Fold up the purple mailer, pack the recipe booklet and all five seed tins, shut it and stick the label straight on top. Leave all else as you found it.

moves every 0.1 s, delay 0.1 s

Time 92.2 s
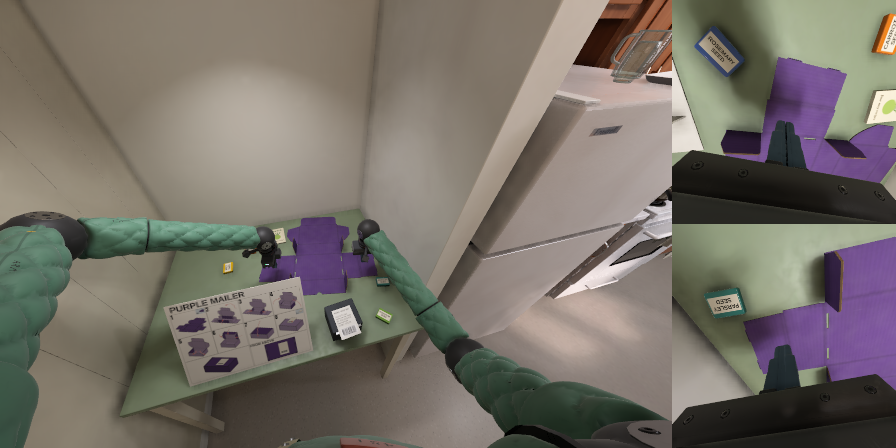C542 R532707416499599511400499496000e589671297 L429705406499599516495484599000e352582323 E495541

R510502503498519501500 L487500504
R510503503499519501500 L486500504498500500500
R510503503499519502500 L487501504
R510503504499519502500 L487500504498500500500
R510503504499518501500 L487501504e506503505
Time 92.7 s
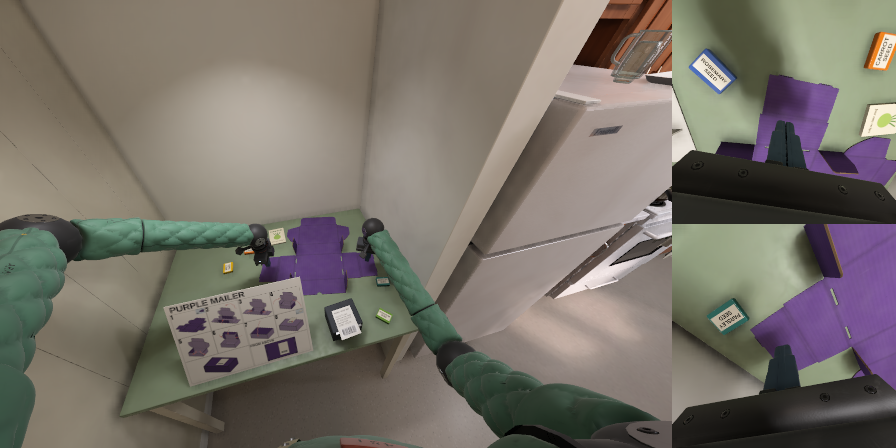C542 R537709418499600509405496532000e583673296 L421707409500599512495488599000e351582322 E495541

R509504504499518501500 L487502505498500500500
R509504504499519501500 L487503505
R509504504499519501500e487496508 L487504504498500500500
R509505504499519501500e487496509 L488505504498500500500
R508505504499519501500e486497509 L488505505498500500500
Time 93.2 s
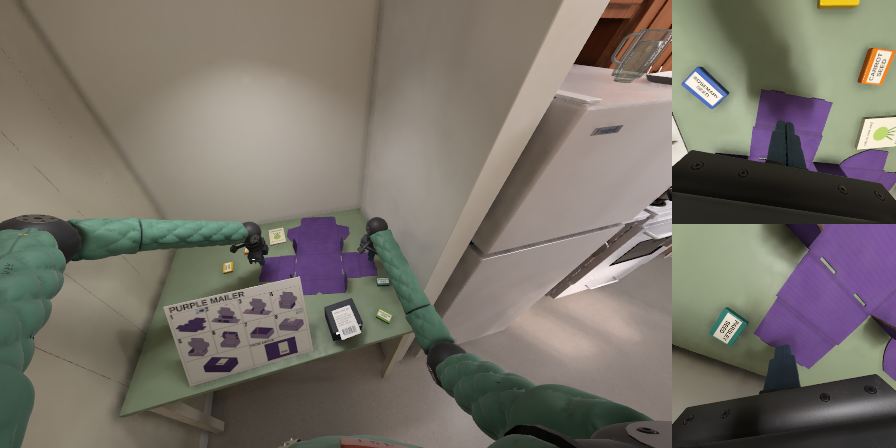C542 R542712420500600506422496562000e577674296 L414709412500600508495492600000e351583322 E495541

R508506503498519501500 L489506504
R508506503499518501500 L489506504499500501500
R508506503499519501500 L489507504498500501500
R509507503499519500500 L491508504498500500500
R508506504499518500500 L491509504498500500500
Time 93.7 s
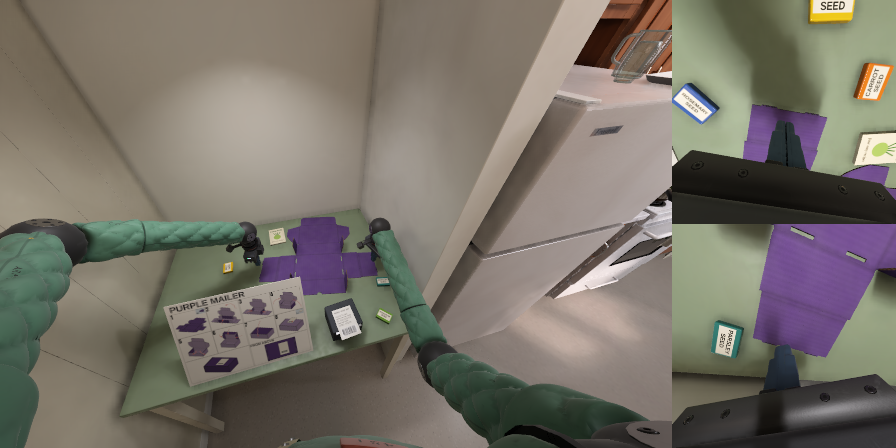C542 R546716423499600503449497586000e571674297 L407713415500600505495495600000e353586322 E495541

R508507504499519500500 L490509504498500500500
R508506503499519500500 L490508504
R508506503499519500500 L490509504499500500500
R508506503499519500500 L491509504498500500500
R507505503499517500500 L492507504
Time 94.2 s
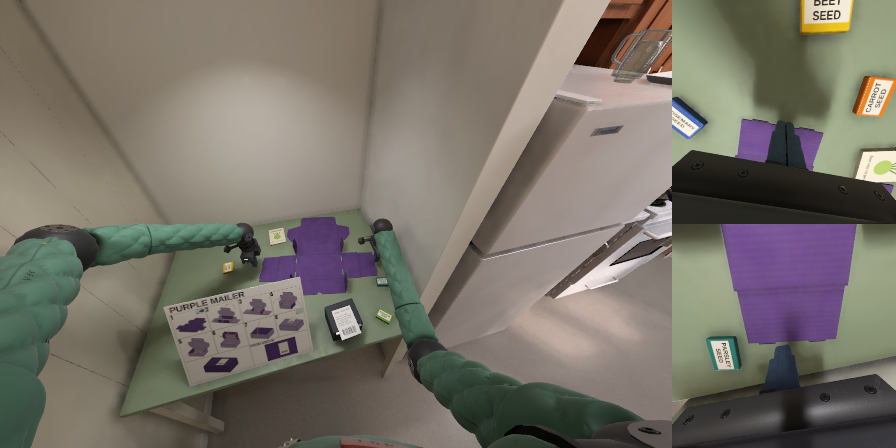C542 R550720425500600501485499599000e564674298 L401720417500600501495499600000e356591323 E495541

R505503502499510500500 L496503502
hold
R501499499500501500500
hold
hold
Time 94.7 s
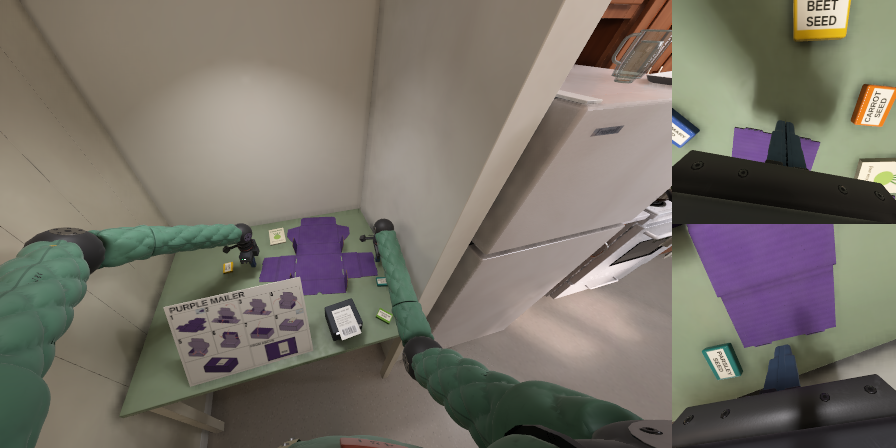C542 R551722426500600500495500600000e562673299 L400721418500600501495499600000e356592323 E495541

hold
hold
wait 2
R502498499
hold
R502499499
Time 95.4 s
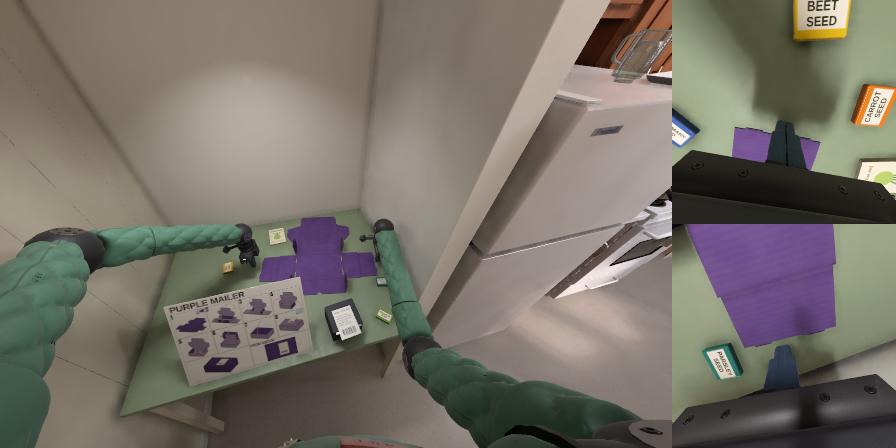C542 R551721426500600500495500600000e562673299 L400721418500600501495499600000e356592323 E495541

hold
hold
R504502501500493500500 L505502499499502500500
R506506503501487500500 L509505499499504500500
R508508504501485500500 L511507498500505501500e518510511
R507508504500486500500 L509506499500504501500
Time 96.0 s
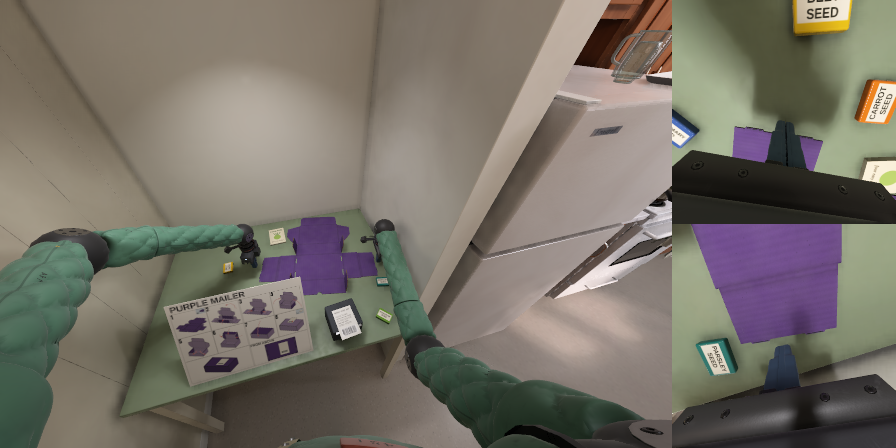C542 R553724427500600500483500598000e566673300 L402723418500600500499500600000e359593324 E495541

R505508502500491501500 L507506499
R502509500 L502508498
R500507499 L500507498
R499504499 L501504499
R499503499 L502502499
